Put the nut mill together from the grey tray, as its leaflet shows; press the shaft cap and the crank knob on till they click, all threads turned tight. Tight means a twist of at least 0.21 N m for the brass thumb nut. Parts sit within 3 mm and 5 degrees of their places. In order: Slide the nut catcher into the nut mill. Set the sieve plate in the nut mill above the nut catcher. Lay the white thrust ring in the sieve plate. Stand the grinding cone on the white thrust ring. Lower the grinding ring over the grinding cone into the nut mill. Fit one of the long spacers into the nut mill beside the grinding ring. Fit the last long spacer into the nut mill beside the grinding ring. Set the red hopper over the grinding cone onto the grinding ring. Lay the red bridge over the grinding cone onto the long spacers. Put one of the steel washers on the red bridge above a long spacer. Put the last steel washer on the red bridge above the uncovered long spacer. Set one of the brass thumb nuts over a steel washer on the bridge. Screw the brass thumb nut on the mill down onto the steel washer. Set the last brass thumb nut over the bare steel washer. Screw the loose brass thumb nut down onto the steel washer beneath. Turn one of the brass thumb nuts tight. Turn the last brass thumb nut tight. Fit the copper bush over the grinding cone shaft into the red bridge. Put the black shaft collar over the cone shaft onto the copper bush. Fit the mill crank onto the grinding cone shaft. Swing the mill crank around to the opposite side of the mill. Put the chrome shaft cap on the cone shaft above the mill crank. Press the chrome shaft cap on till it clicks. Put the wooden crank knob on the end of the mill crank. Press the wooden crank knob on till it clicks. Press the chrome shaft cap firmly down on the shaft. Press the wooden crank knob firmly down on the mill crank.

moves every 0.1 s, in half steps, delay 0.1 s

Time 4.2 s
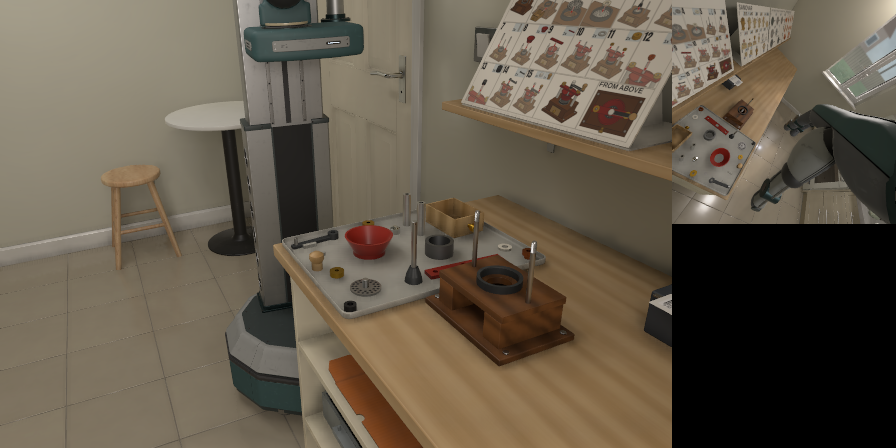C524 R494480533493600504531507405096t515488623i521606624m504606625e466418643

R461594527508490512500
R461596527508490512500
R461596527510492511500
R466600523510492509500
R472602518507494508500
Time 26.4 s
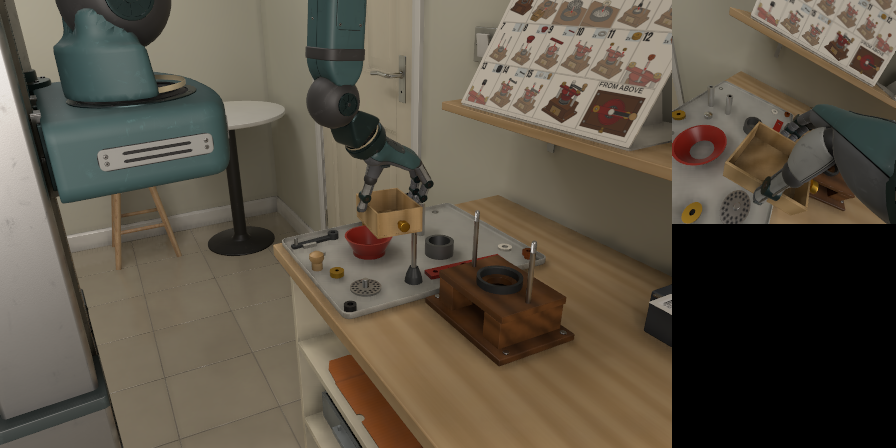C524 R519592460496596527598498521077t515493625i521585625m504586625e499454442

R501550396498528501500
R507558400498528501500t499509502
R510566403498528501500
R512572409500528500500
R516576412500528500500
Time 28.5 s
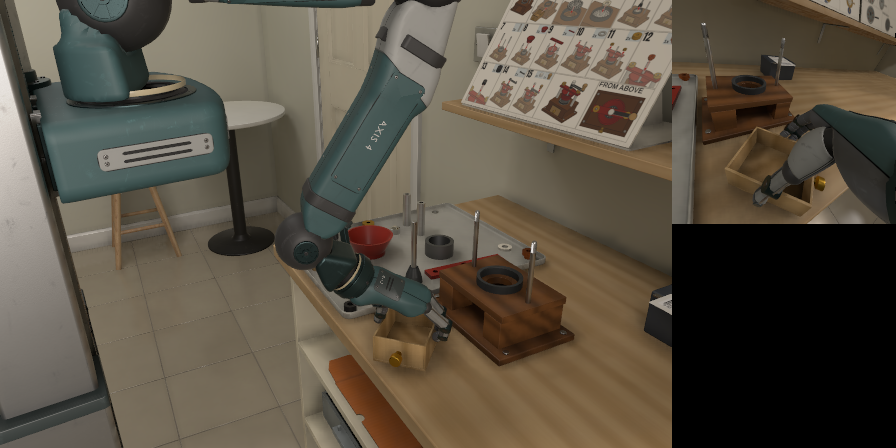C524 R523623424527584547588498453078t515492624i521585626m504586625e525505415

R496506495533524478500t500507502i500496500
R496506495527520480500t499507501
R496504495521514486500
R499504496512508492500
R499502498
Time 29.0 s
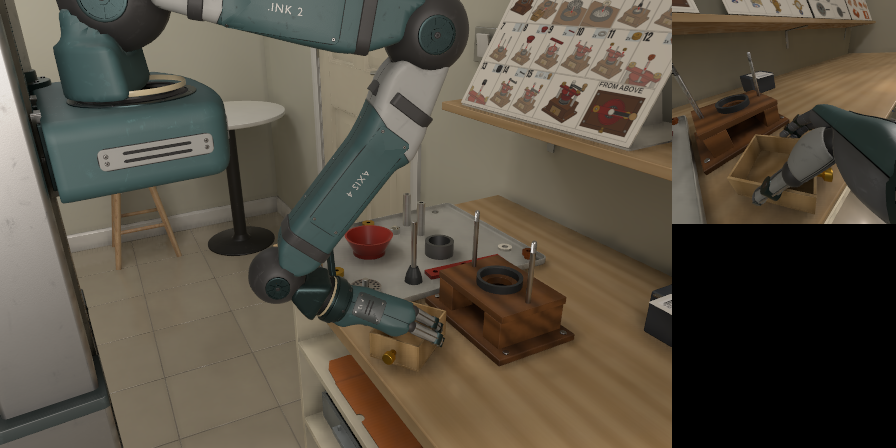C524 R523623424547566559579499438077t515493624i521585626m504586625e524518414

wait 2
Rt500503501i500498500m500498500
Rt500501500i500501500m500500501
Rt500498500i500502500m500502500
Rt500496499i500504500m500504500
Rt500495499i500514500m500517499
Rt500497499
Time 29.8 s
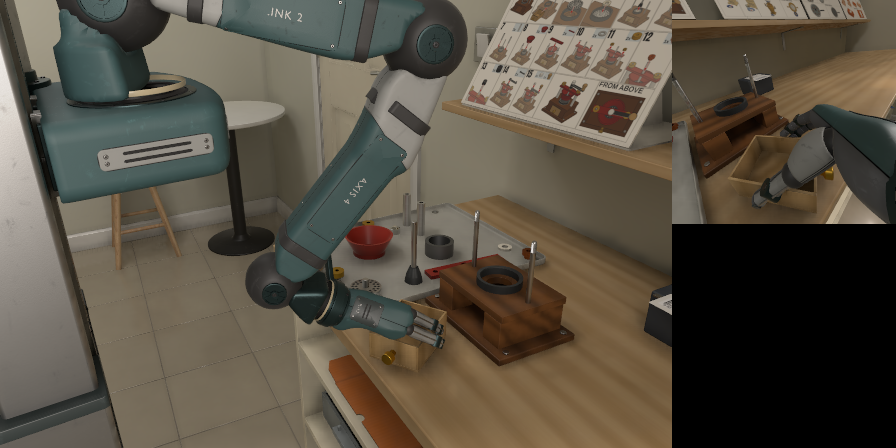C524 R523623423548565559578499438093t515488623i521595626m504597626e524519414

Ri500509500
Rt500502501i500505499m500503500
Rt500503501
hold
hold
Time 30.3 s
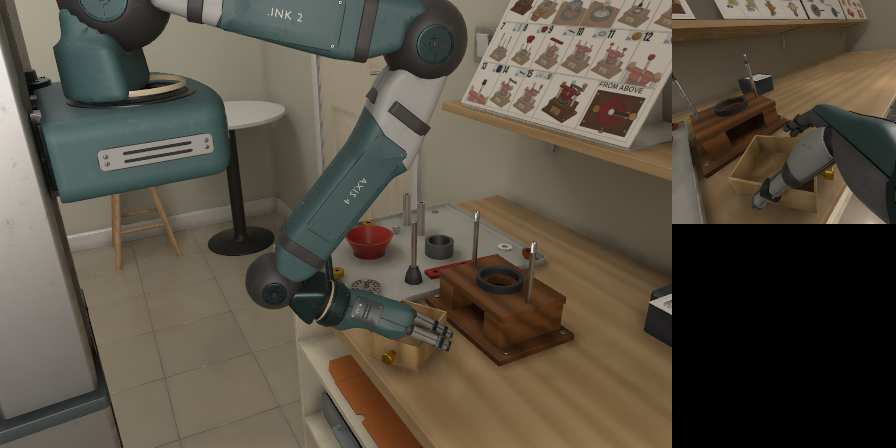C524 R523623423548565559578499438096t515490624i521603625m504603625e524519414

hold
R499474498494498502500t500508501i500494501m500494500
R497450497489494504500t500514501i500486501m500488500
R494454496475486507500i500487500m500488500
R491474493465480510500t500510499i500490499m500488500
R490486491460476512500t500510499i500490499m500488500
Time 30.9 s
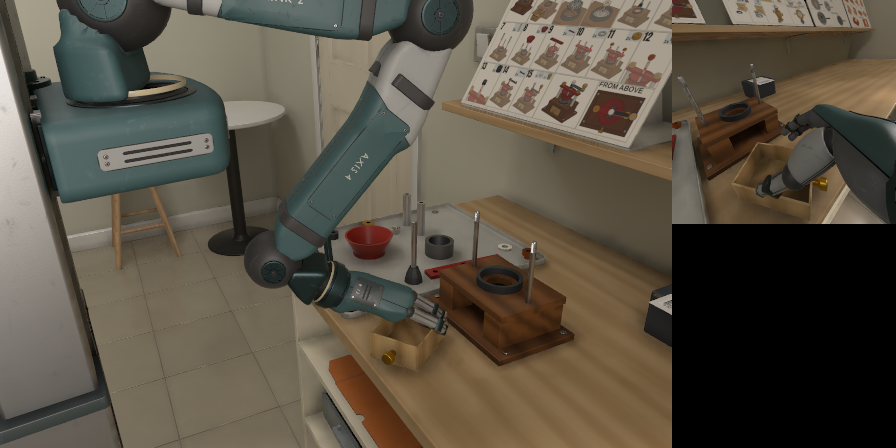C524 R521616422542574553583494444072t515503625i521589626m504592625e525507413

R490490491460474514500t500512500i500488500m500488500
R490492491460472514500t500512500i500487500m500488500
R490492491460470514500t500501500i500499500m500500499
R490492491462468513500t500504500i500498500m500499500
R491492493465468515500i500497500m500495500
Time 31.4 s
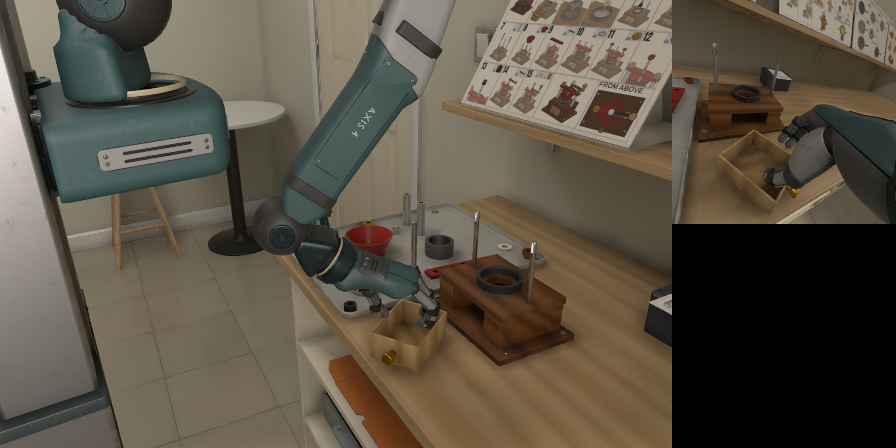C524 R518614418519594529596489473048t515515624i521577625m504579625e525493412

R491492493465466515500m500496500
R491492493467466514500t500504500m500495500
R491494493472470512500t500504500i500498500m500499500
R492494494476474511500t500503500i500499500m500498500
R494496496484480508500t500503500i500497500
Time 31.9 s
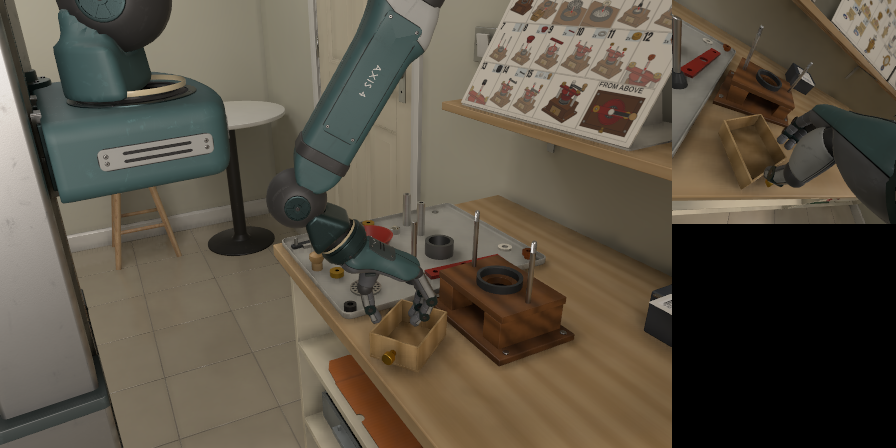C524 R515613416504600507600496500037t515521624i521572625m504573625e523481412

R497498497489486506500t500501500i500501500
Rt500499500i500501500
Rt500499500
hold
hold
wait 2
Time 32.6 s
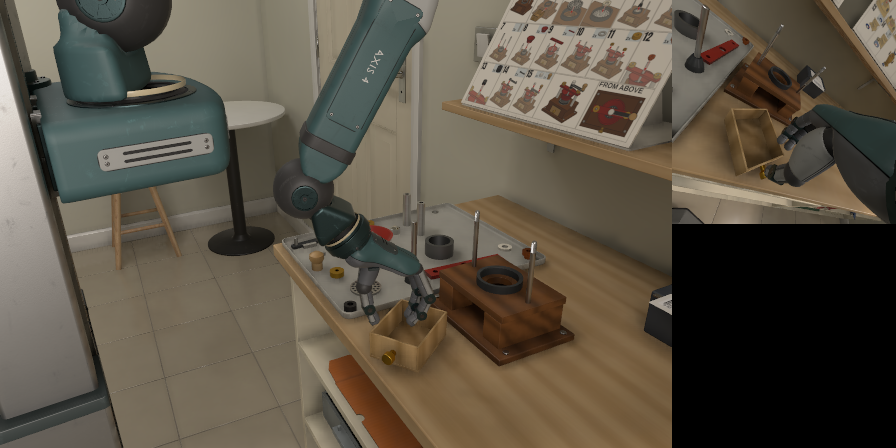C524 R514612415500600500600500509036t515521625i521572625m504572625e522479412

hold
R497504499492488496500
R496508499482474491500
R496510499476466487500
R496512499473462484500
R493514498471460483500
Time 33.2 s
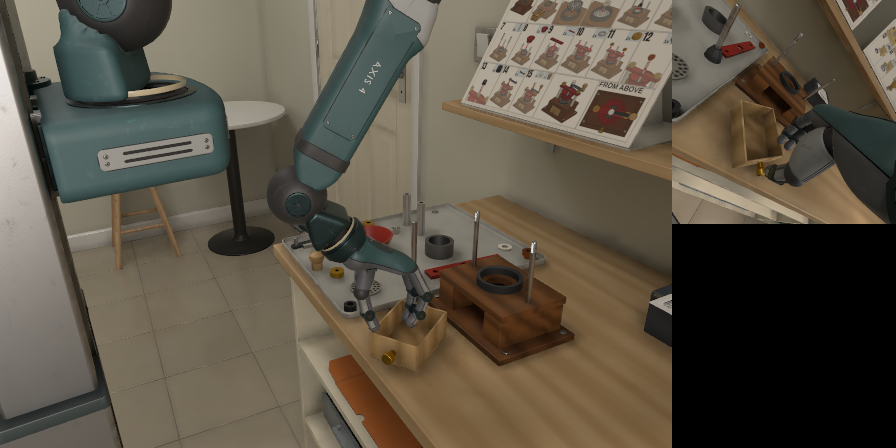C524 R514614414510598486595495531036t515521625i521572625m504572625e523485414

R493514498469460483500
R493514498469462483500
R493514498469462483500
R493516498469464483500
R493520498471468483500
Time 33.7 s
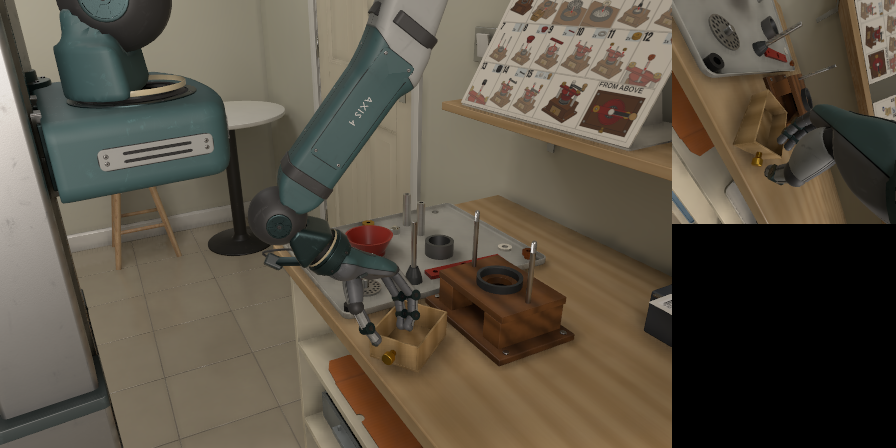C524 R513617413533588466577495563036t515521625i521572625m504572625e525497417

R495532498478476486500
R495544498487486492500
R497542499495494498500
R500532500t500505500i500496500m500495500
R500518500
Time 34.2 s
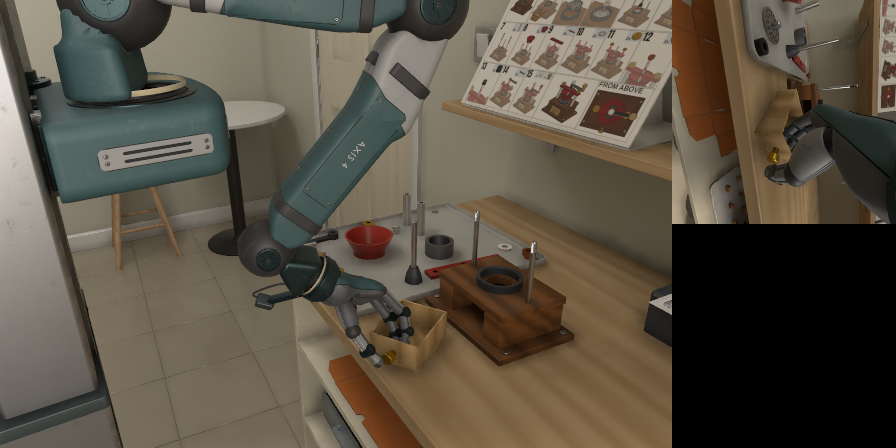C524 R512626412543581461569498572034t515522625i521572625m504571625e524510418

Ri500496500
R500500500500500500500t500504499m500499500
Rt500505499i500498500m500499500
Rt500505499i500497500
hold
Rm500497499
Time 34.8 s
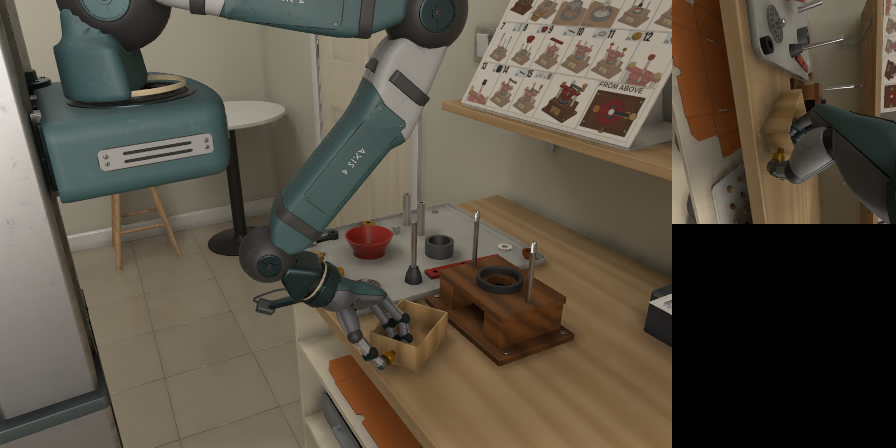C524 R512627412543581461569498572023t516529624i521566625m504568625e524511418

Rt500503499i500498499
hold
hold
R503498508513512512500t500504500i500498500
R503496516528526524500
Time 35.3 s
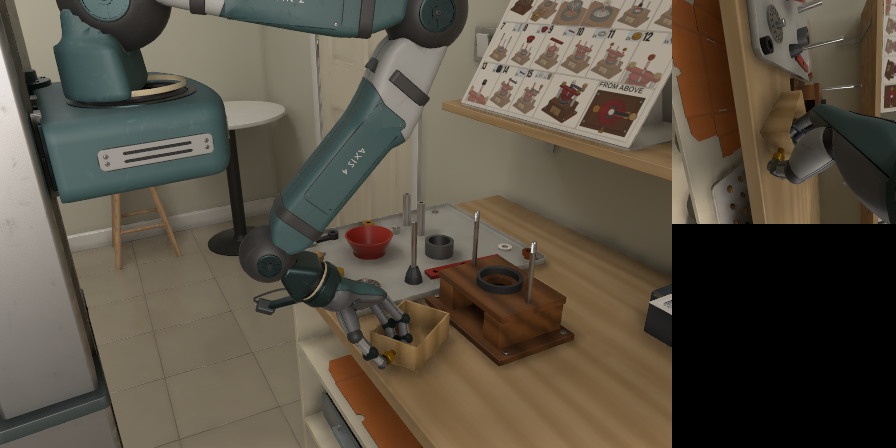C524 R512627412542582461570498572022t516529624i521565625m504567625e524509418

R505494521533534529500t500505499
R506496523532534525500t500506499m500497500
R505498521528530518500i500497499
R503498516521522512500m500496499
R501498510511512507500
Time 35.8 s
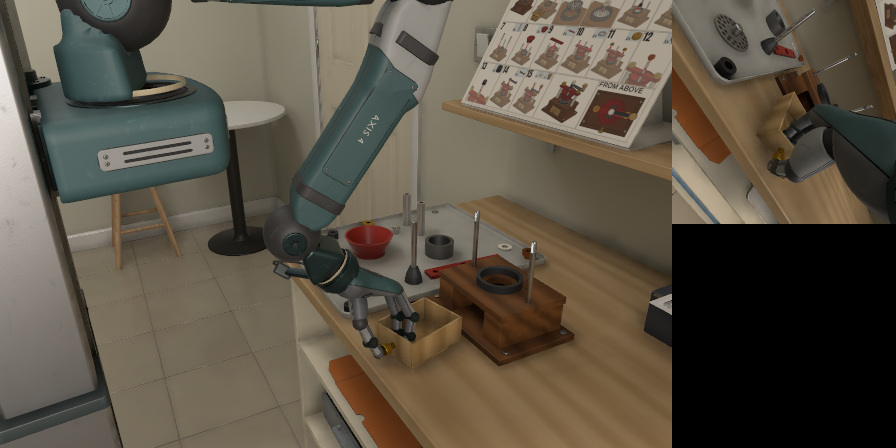C524 R513627418515596478587498550021t515530624i521565625m504567625e524498421

hold
hold
hold
R499480498t501508498i500496499
R499460498500502500500t501509498
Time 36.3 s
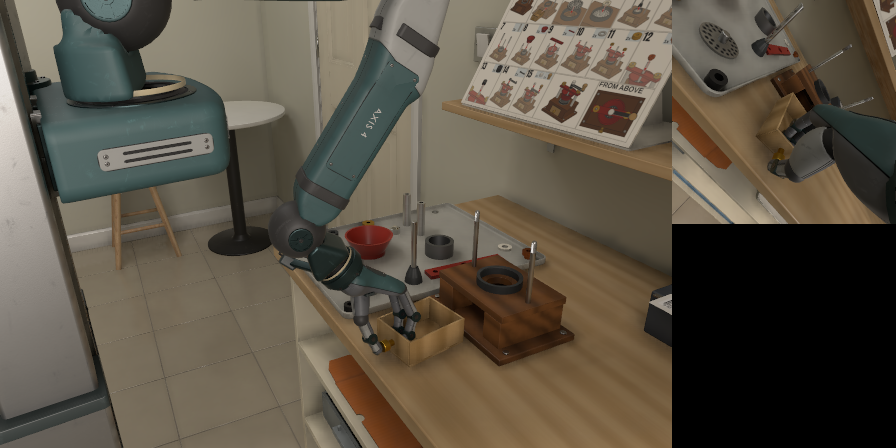C524 R512625419512597480588498547020t515530624i521565625m504566625e524496421

R509458501m500496499
R519470506500500500500
R524492508500498500500
R520512508
R512524504
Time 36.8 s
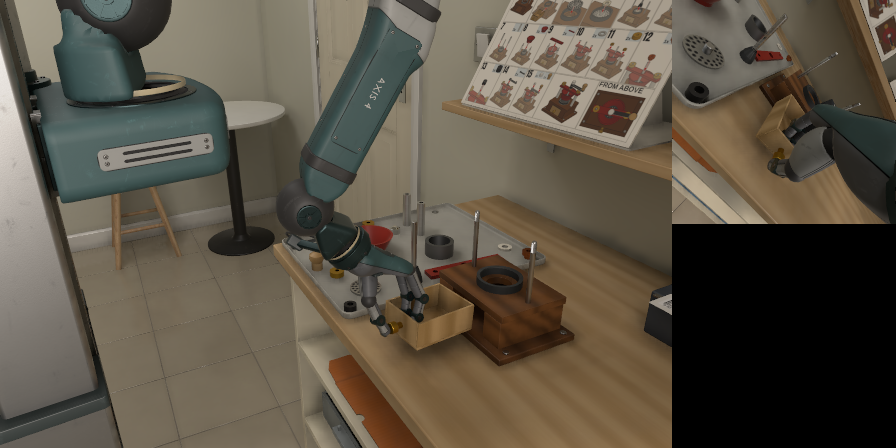C524 R517621420512597481588498547020t515530624i521565625m504566625e523489421

R505524502
R501514502
R501504502
hold
hold
hold
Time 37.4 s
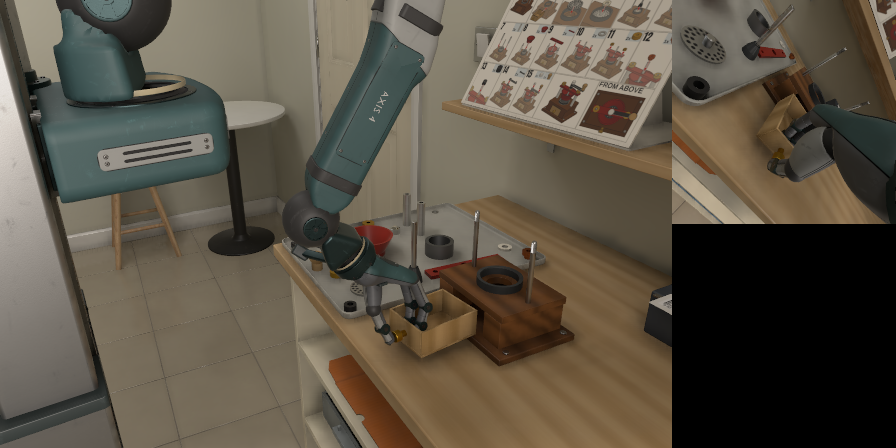C524 R517624421512597481588498547020t516530624i521565625m504566625e523492421

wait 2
R505500496
R510500492500502500500
R513500495
R512500498
R509500497500502500500
R508500493
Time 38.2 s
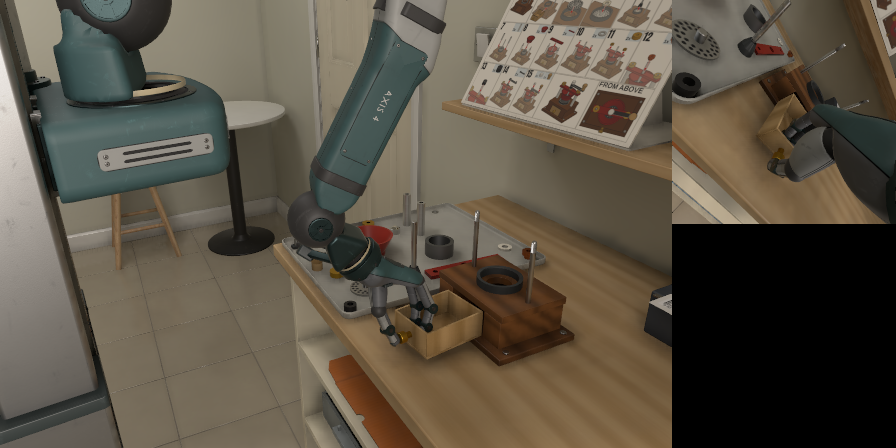C524 R520624420512597480589498545020t516530624i521565625m504566625e523491420

R511500496
R513500502
R515500505
R513500506
R508500504
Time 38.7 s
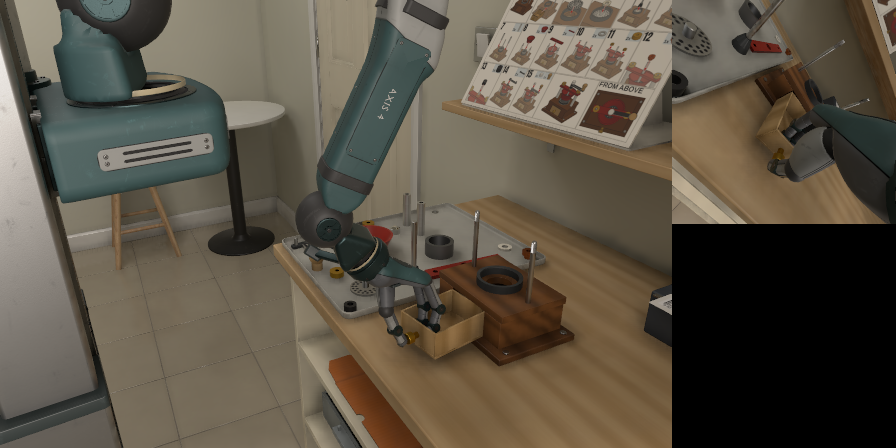C524 R523624420512597480589498545020t515530624i521564625m504566625e523490420

hold
hold
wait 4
R499498509503502503500
R499498515508506504500
R498498520510508505500
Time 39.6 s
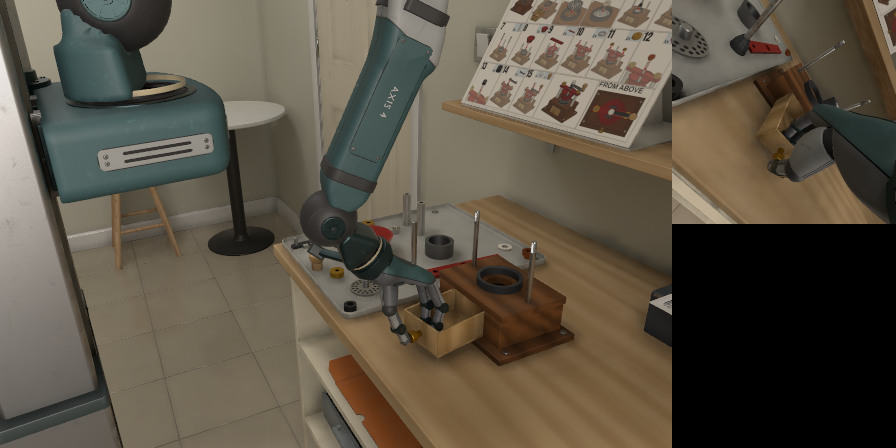C524 R523624422511598482590498545020t516530624i521564625m504566625e523489421

R500500519510508505500
R513500519508506504500
R525500517
R531498515503500501500
R531498515
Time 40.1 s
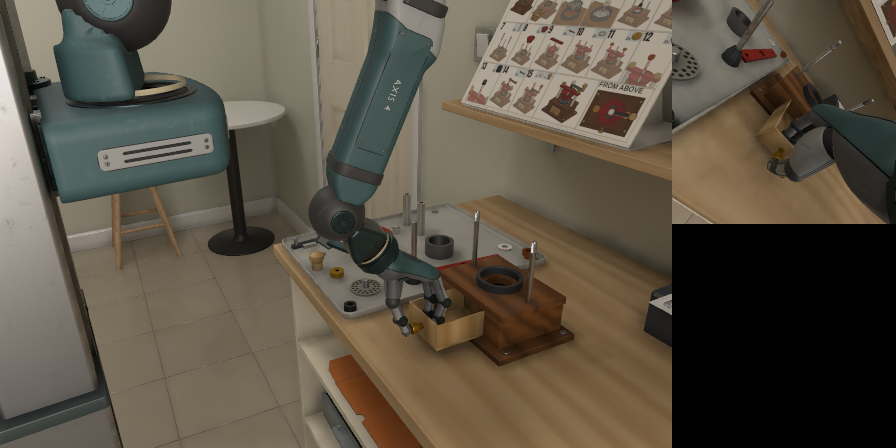C524 R526624426507599488592498540020t516530624i521565625m504565625e522487423

R528500513
R523500511
R515498507
R506498504
Rt499509497i499496499m501497499
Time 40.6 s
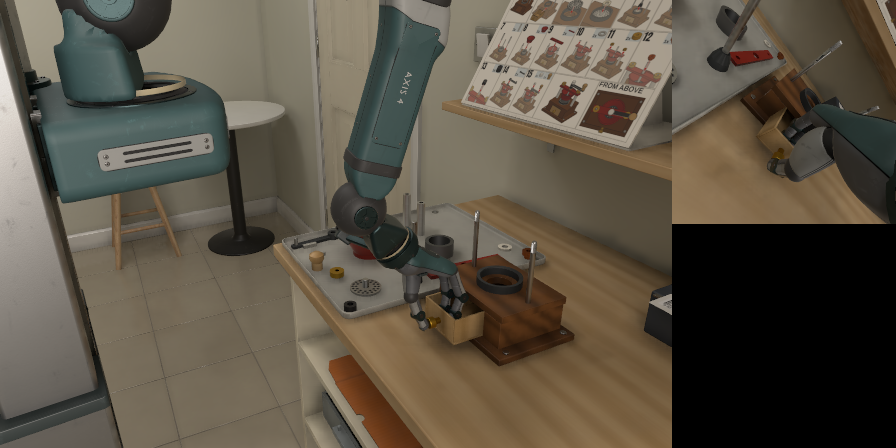C524 R532624429507599488592498540020t516530624i521565625m504565625e521485424

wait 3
Rt500507498i500497499m500498499
Rt500502500i500499500m500499500
Rt500499500i500501500m500501500
Rt500497500i500503500m500503500
Rt500495500i500505500m500505500
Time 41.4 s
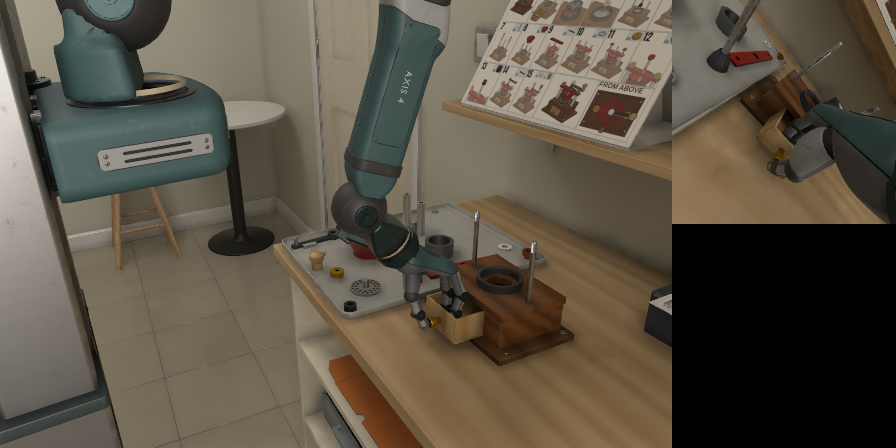C524 R532624429507599488592498540023t516528624i521567625m505567625e521485424

R500500500t500494500i500505500m500505500
Ri500503500m500503500
hold
R500496500
R500472500
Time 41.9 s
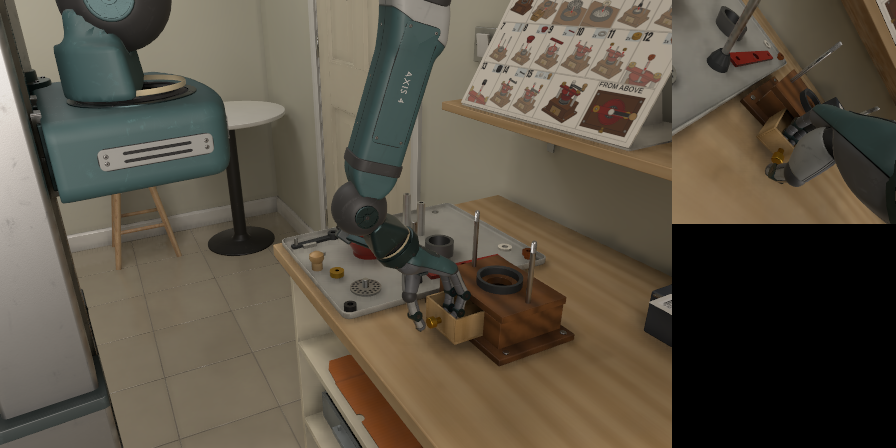C524 R532623429507599488592498540033t515523624i521571625m504571625e521485424

R497448499501500497500t500505500i500496500m500495500
R485450495504500488500
R475470490507502476500t500505500i500496500m500495500
R468492488508502468500t500504500i500496500m500495500
R466502487509500465500t500504500i500496500m500495500
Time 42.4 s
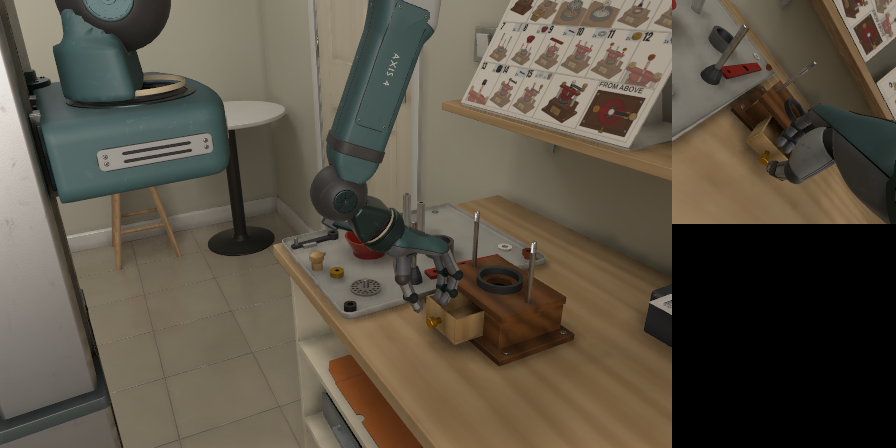C524 R528614427521597492591483539022t516528624i521566625m505565625e521484424

R464508487508500463500i500496500m500495500
R466514487509502465500t499503500i500496500m500495500
R475534490505502473500t499503500i500496500m500495500
R487552494504500482500t500504500i500496500m500496500
R505550502t500504500i500496500
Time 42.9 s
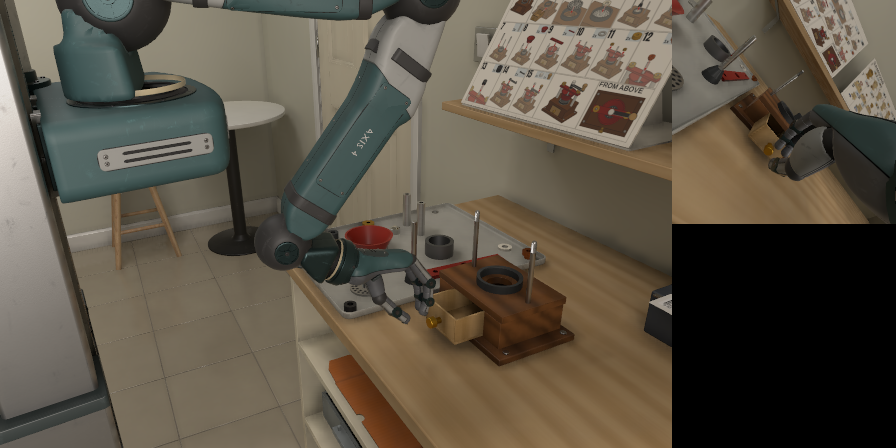C524 R522620425545589497583459537011t515533624i521560625m505558625e523510423

R522532509t500504500i500496500
R532514514503500501500t500505499i500497499m500498499
R535504515t500502500i500499500m500499500
R538500516503498501500t501507498i500496499m500498499
R538500516t501512495i500492497m500496498
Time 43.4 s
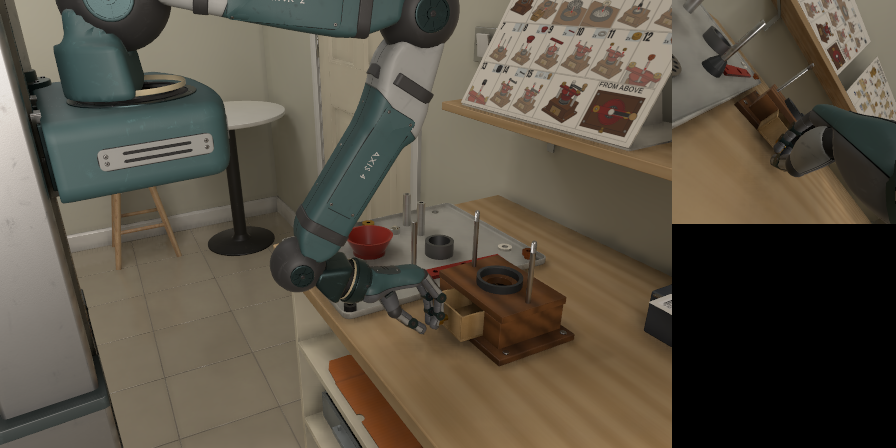C524 R530625428546589499583457536001t515539624i521555625m505555625e523510424

R532500514t500499501i501501501m500501501
R530500513t499495502m499504502
R523500511i500503501m499505502
R515500507501500502500m499504501
Rm500502501
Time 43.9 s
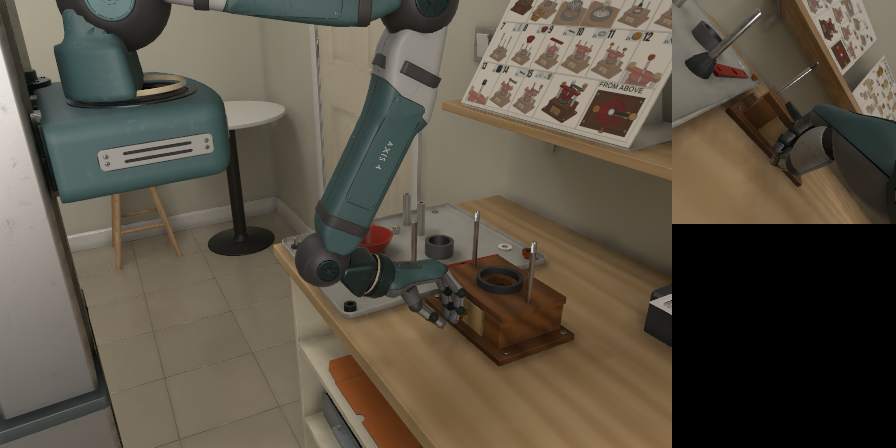C524 R537624431545589500583458536003t515538624i521555625m504555624e523507425

R503500501
hold
Rm500503502
hold
Ri500502501m501504502
R500498500
R490484497
R478470493
R473462488500502500500m500500499
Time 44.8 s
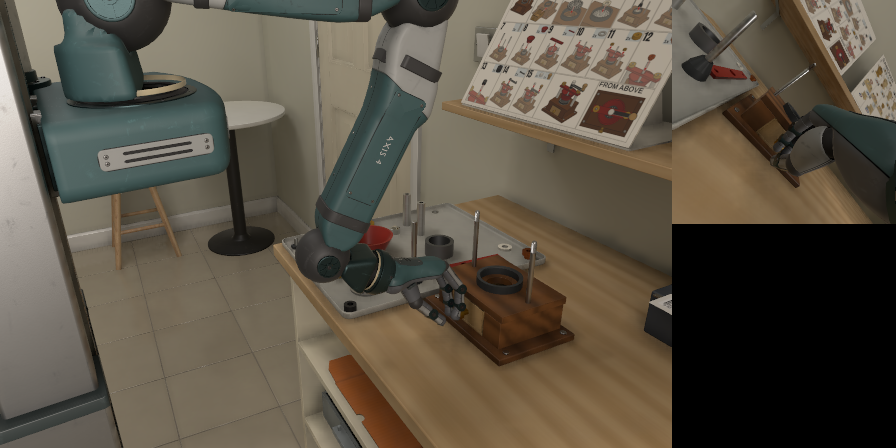C524 R535621430545589500583458536005t515537624i521557626m505559627e523504425

R474462488i500499500m499498499
R480470492
R485480495
hold
hold
